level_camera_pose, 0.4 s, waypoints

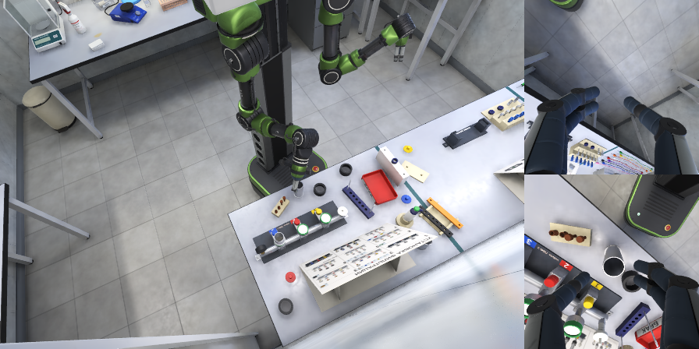R 42 1090 554, -1 100 0, 37 0 93, 61, tips 0 -40 146, 12 39 147, -12 39 146. L 573 1012 1192, 19 98 5, 31 -11 94, 34, tips 0 26 145, 12 -25 146, -12 -25 146. Base. Camera 1218, -9 87 48, 99 10 0
R510772389499600500537500593061t500500500i500500500m500500500 L643753548519598505531489594034t500500500i500500500m500500500 B500500500

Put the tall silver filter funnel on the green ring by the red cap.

R511774389500600500535500594062i500501500 Li500499500
